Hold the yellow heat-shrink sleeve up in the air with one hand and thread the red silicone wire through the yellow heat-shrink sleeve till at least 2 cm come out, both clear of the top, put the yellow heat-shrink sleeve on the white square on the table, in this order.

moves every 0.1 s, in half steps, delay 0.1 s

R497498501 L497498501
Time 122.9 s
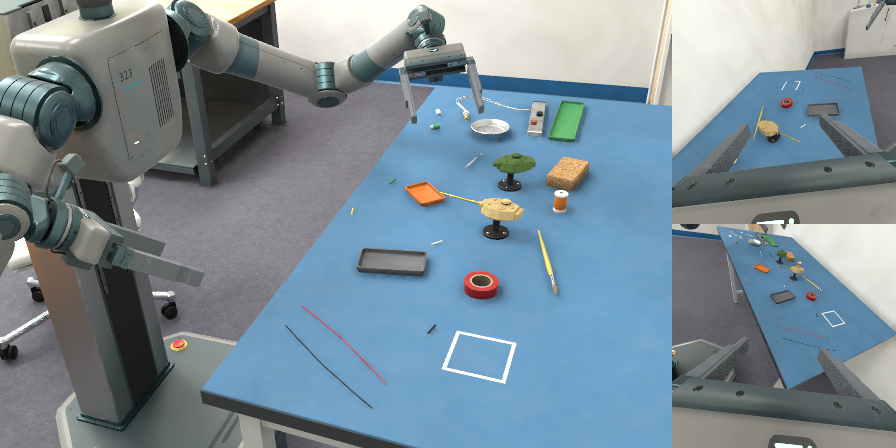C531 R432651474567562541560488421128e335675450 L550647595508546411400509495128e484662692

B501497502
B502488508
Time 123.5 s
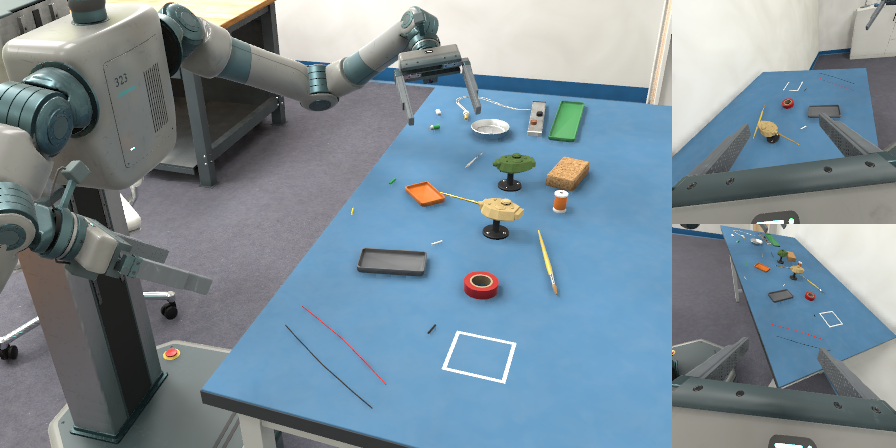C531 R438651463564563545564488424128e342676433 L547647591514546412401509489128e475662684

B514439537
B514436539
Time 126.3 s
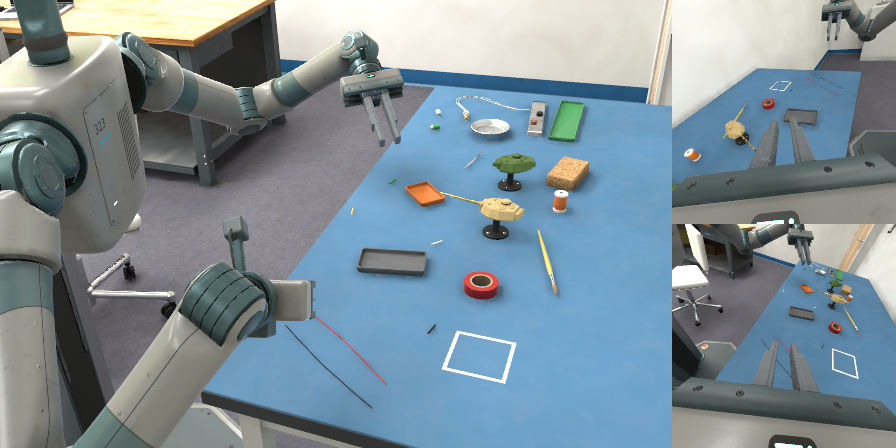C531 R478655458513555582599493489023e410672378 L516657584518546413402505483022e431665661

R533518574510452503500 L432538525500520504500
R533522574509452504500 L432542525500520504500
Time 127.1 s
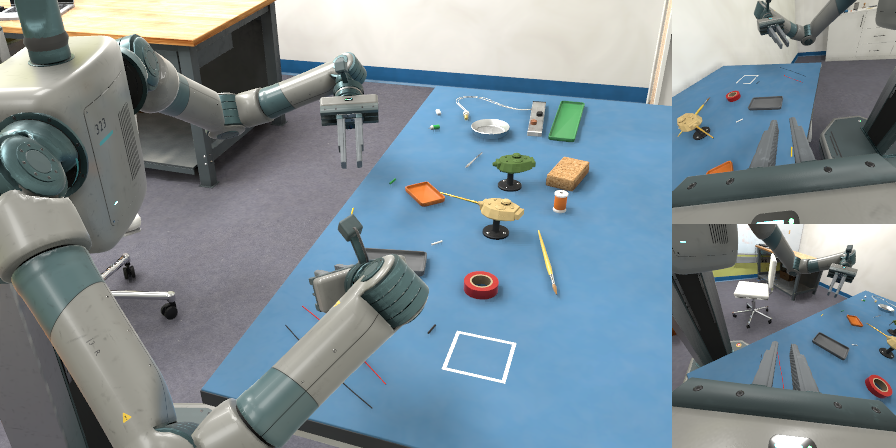C531 R489666483462546580590498544023e445672398 L497674593498546411400501503022e418669664

R503590553504462506500e555484542 L490568515501510503500
R491594536503474504500e530492526 L501562512
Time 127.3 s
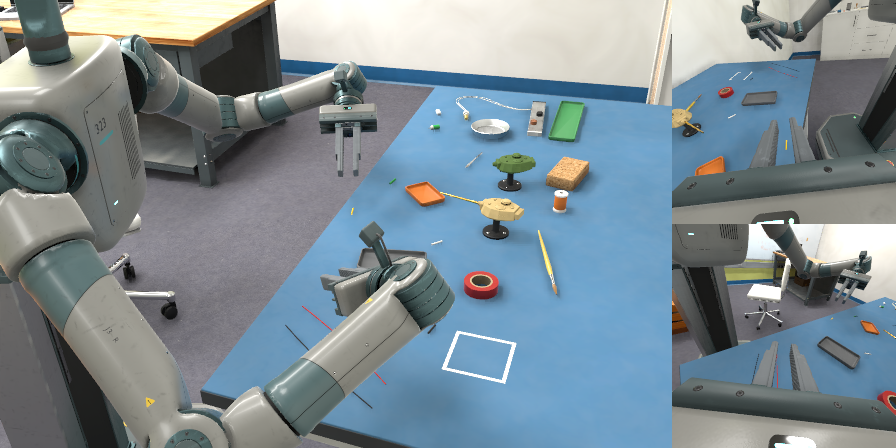C531 R490672487454544577586499552023e448671400 L496679594496546411400500505022e418670663

R484588519502486501500e506504510 L507552508
R479570506 L509538504
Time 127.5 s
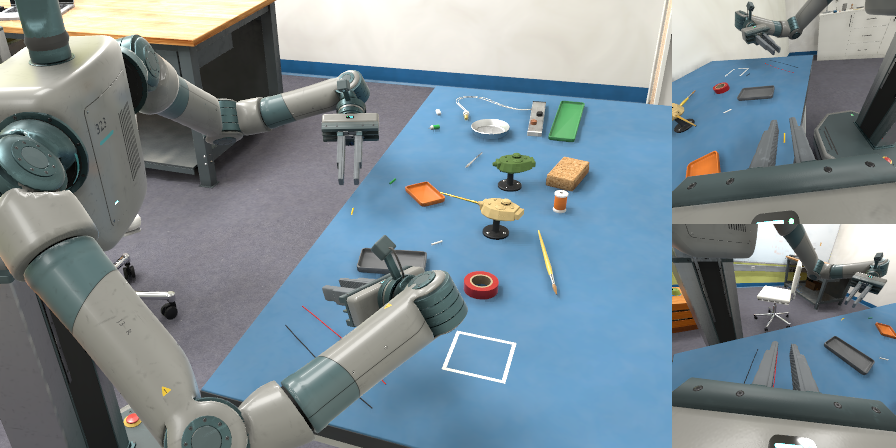C531 R489680491447543573581500559023e451670403 L497684595494546411400500507022e418672662

R481552497498498499500 L508526502
R488530497498500499500 L506514501
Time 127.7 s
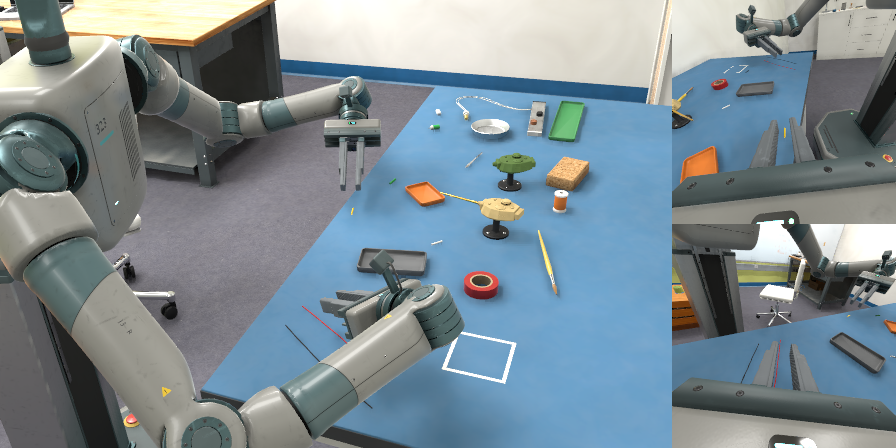C531 R487687491446543573580500560023e450671402 L498688595493546411400500507022e419673661

L503506499
hold
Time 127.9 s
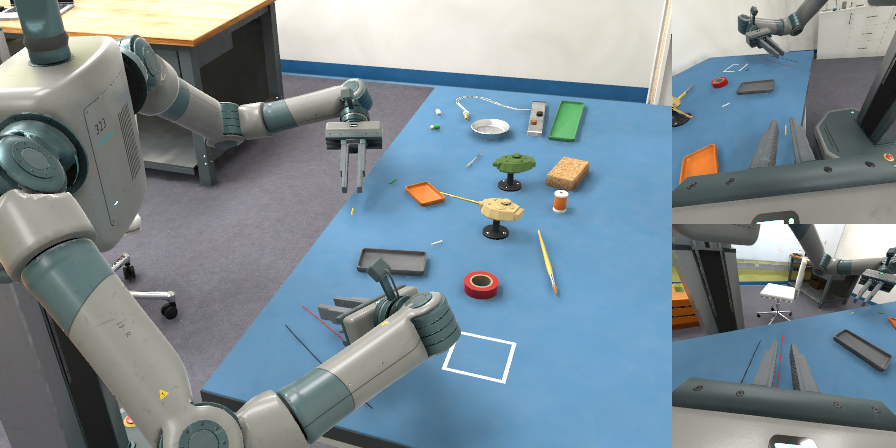C531 R487689491446543572580500560023e449672402 L498689596493546411400500507022e419673660

hold
hold
hold
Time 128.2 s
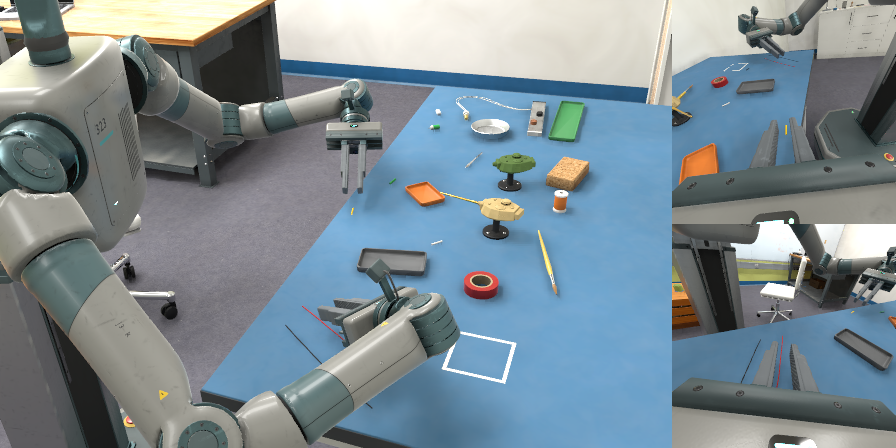C531 R487689491446543572580500560023e449672402 L498689595494546412400500507022e419673660

hold
R496496498 L496496498
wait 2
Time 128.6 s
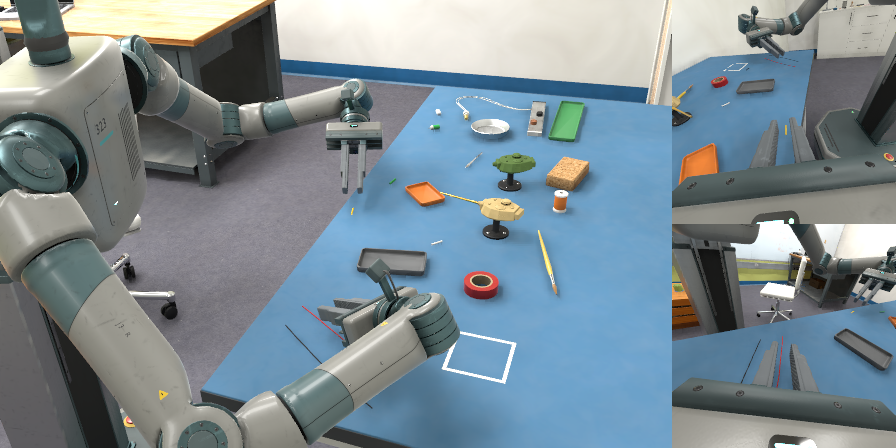C531 R487689491446543572580500560023e449672402 L498689595494546412400500507022e419673660

R496498498
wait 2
R490512506500500500490 L497510488501500498490
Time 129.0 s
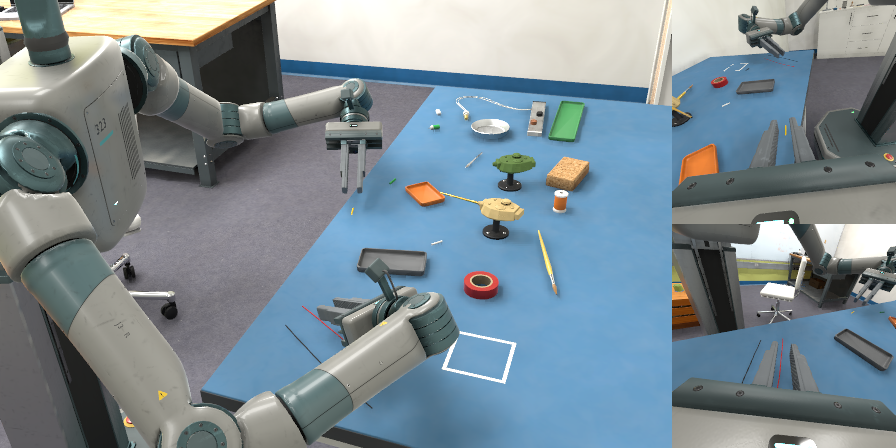C531 R486689491446543572580500560023e449672402 L498689595494546412400500507022e419673660

R485526513 L495524478
R480538517 L496536471
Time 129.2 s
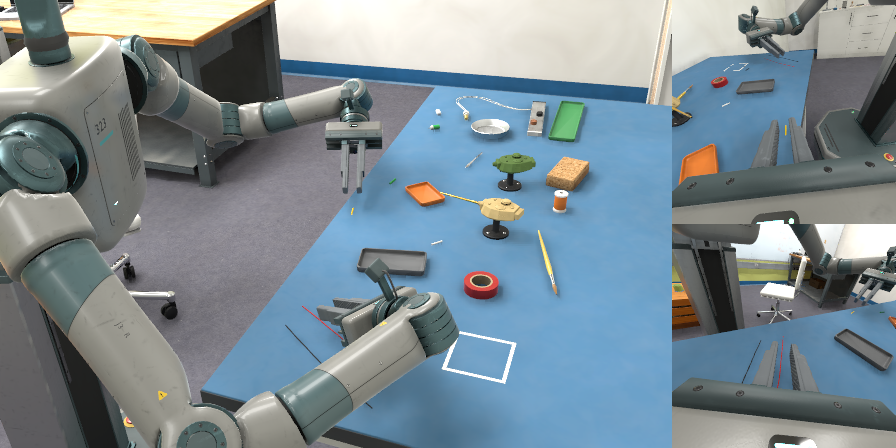C531 R486689491446543572580500560013e448673402 L498690595494546412400500507012e419674660

R484540514 L497538474
R488534510 L500530482
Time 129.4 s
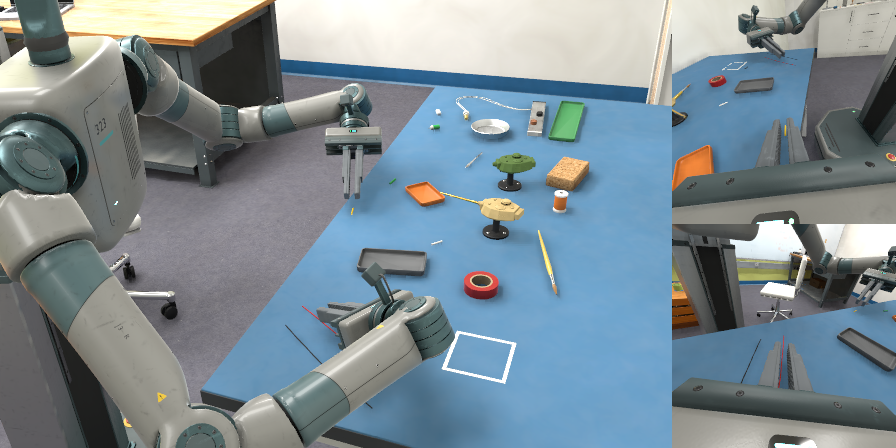C531 R484693493446543572580500560013e447675403 L498693592494547412400500507012e418676658

R494524504 L498522490
L497512496500498500500
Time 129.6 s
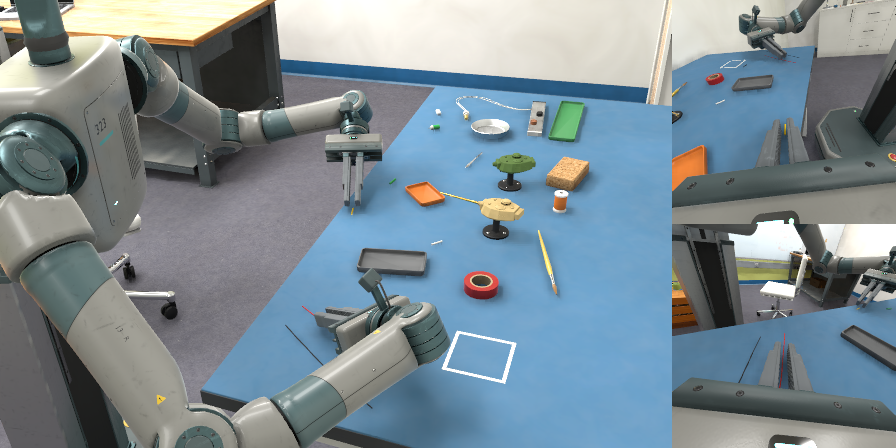C531 R484695494446543572580500560013e446675403 L498695591494546412400500507012e418677658

hold
L498500499
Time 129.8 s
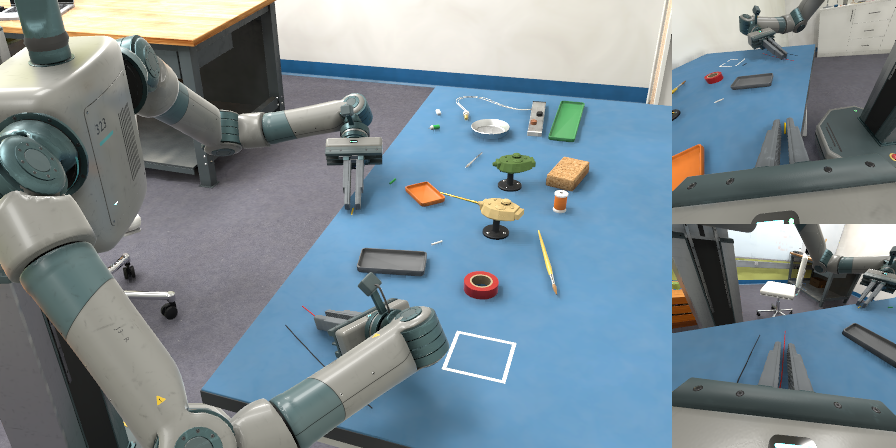C531 R484697494446543572580500560013e446676404 L498697591494546412400500507012e418677657

hold
hold
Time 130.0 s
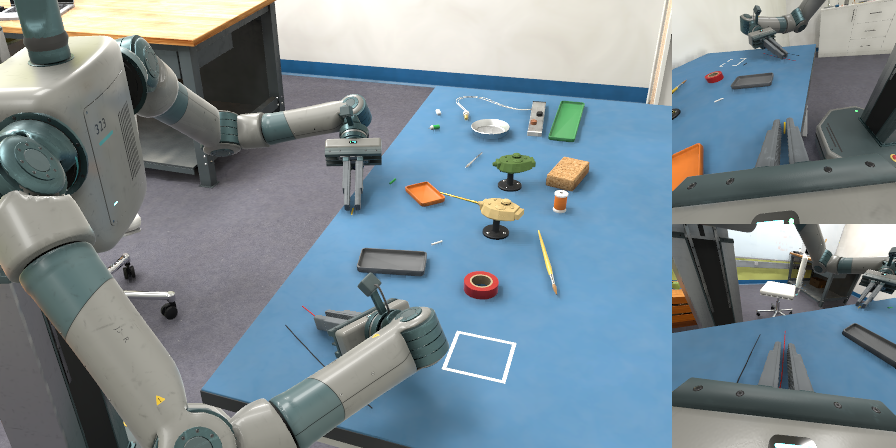C531 R484697494446543572580500560013e446676404 L498697591494546411400500506012e418677657

R498502499500500500500 L499500497
L499502497
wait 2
R498502499500500500497 L499502497500500500497
hold
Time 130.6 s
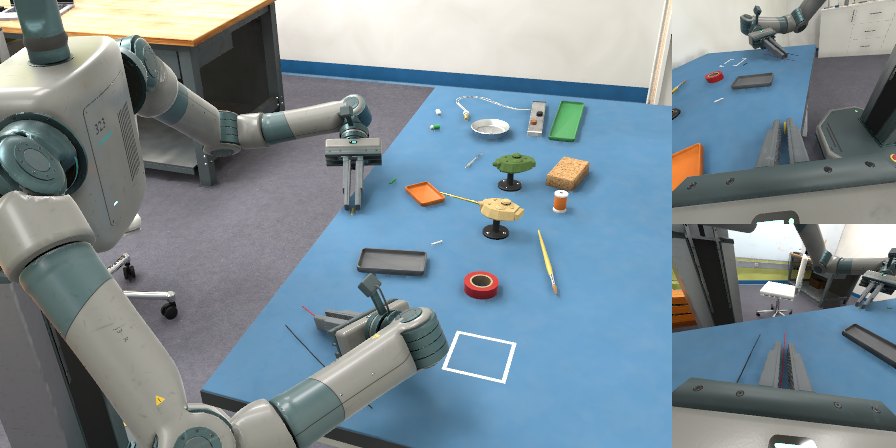C531 R484697494446543573580500560012e446676404 L498697591494546411400500506012e418678657

hold
L499502497
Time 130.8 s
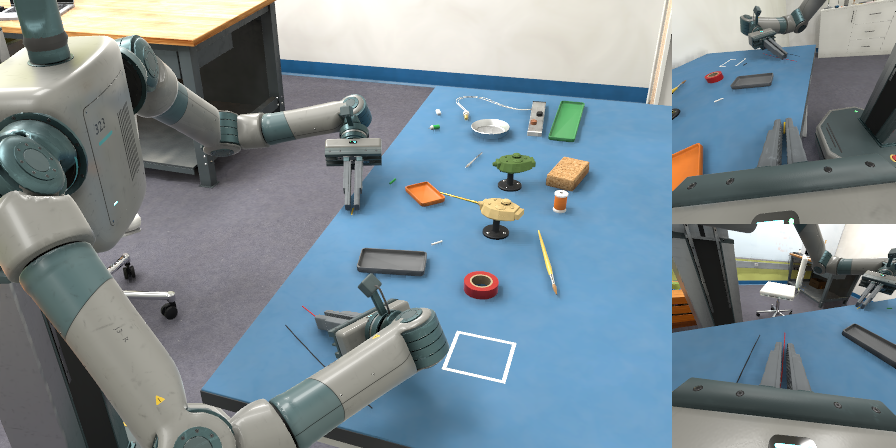C531 R484697494446543573580500560009e446676404 L498697591494546411400500506008e418678657

L499502497501500498500
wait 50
R498500499
L499500497
hold
R498500499498500499497
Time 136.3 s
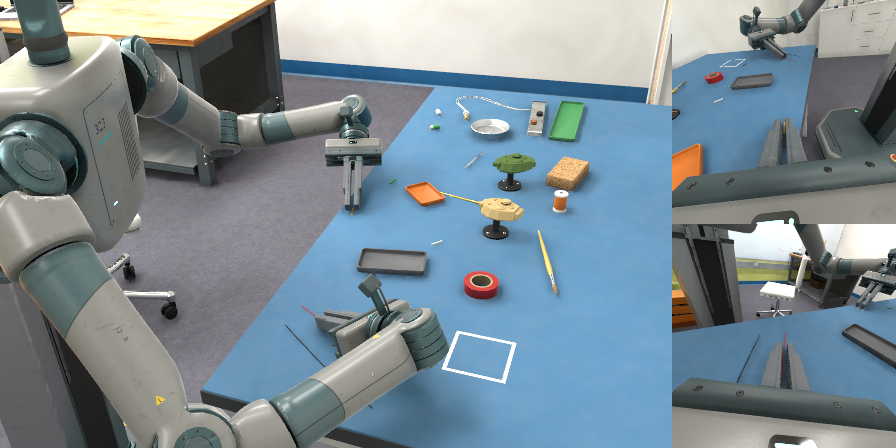C531 R484697494446543573580500560009e446676404 L498697591494546411400500507008e418678657

hold
hold
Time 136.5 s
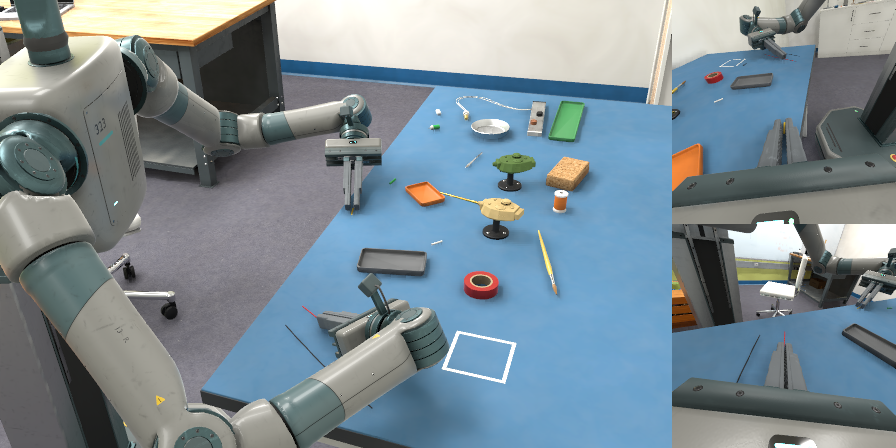C531 R484697494446543573580500560002e446676404 L498697591494546411400500507008e418678657

R496500498500500500497
hold
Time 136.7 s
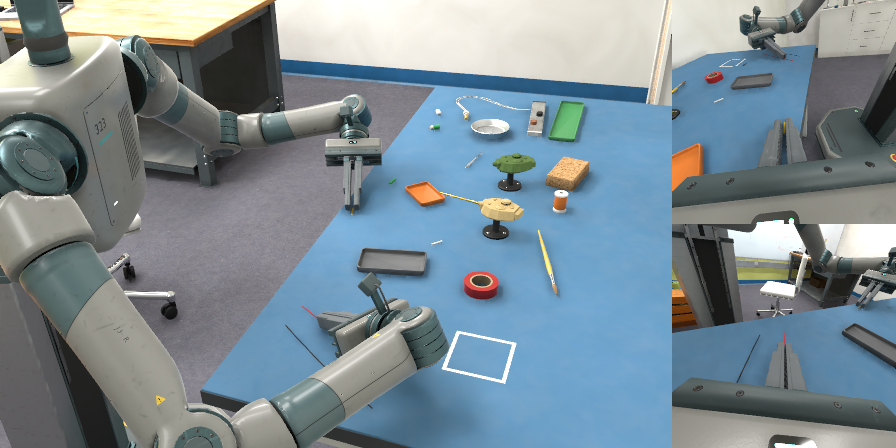C531 R484697494446543572580500560000e446676404 L498697591494546411400500507008e418678657

hold
hold
hold
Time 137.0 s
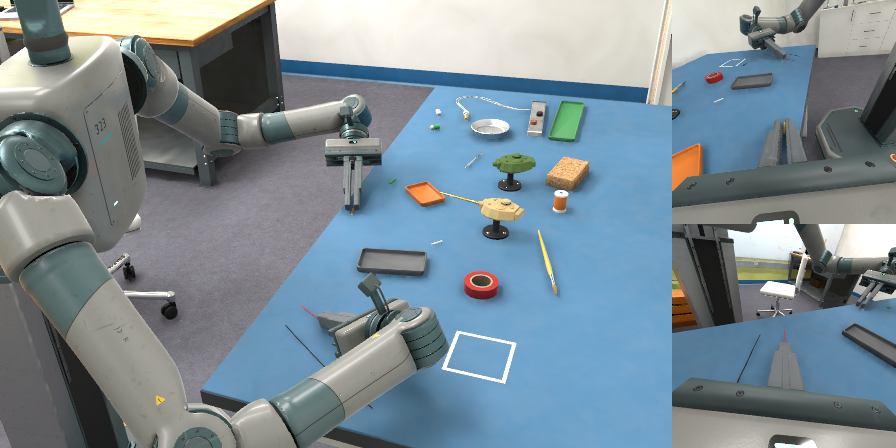C531 R484697494446543573580500560000e446676403 L498697591494546411400500507008e418678657

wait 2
L499500497500500500497
hold
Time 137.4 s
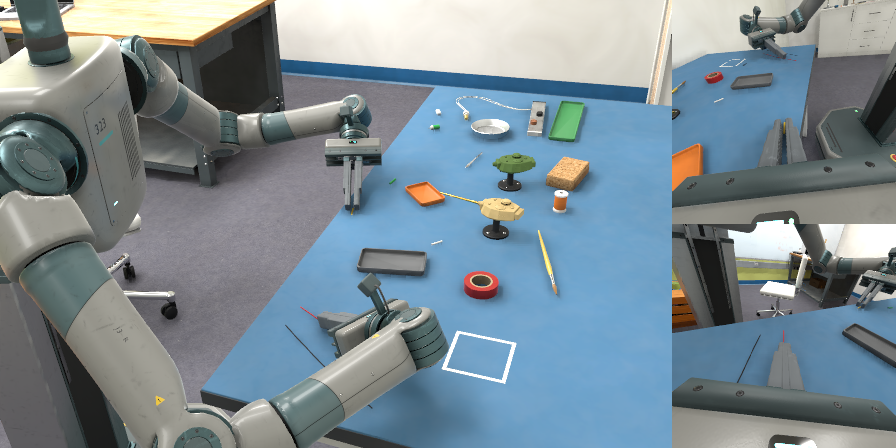C531 R484697494446543573580500560000e446676403 L498697591494546411400500507008e418678657

hold
L499498497
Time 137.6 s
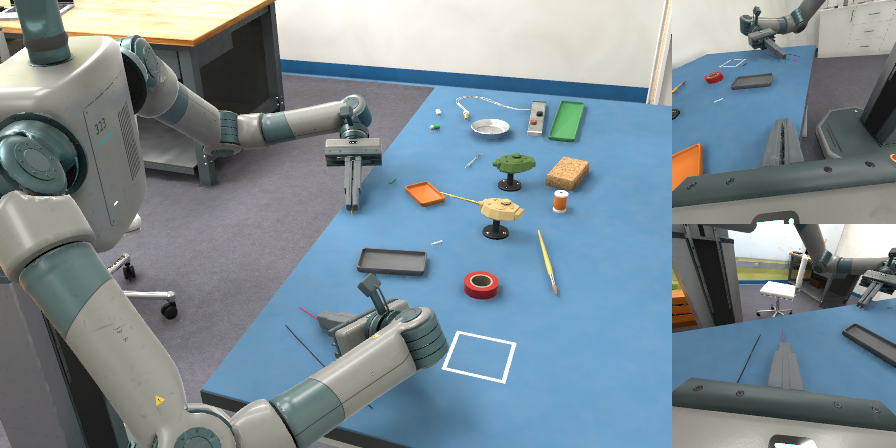C531 R484697494446543573580500560000e446676403 L498697591494546411400500507003e418678657

hold
hold
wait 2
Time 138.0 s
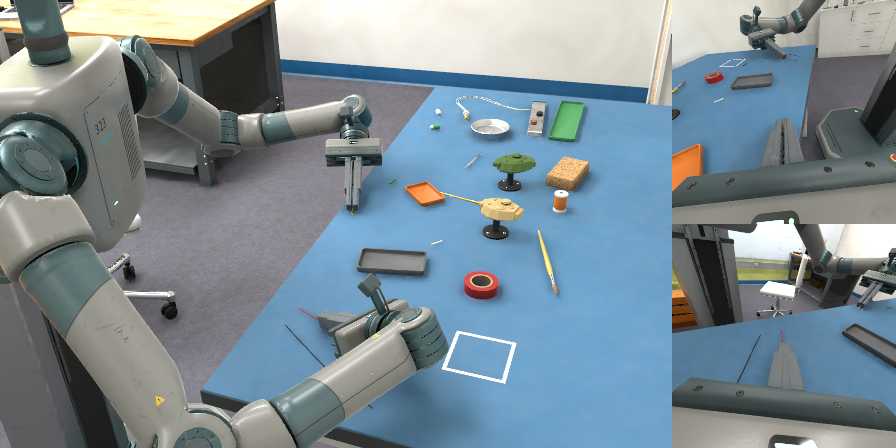C531 R484697494446543573580500560000e446676403 L498697590494546411400500507003e418678657

hold
hold
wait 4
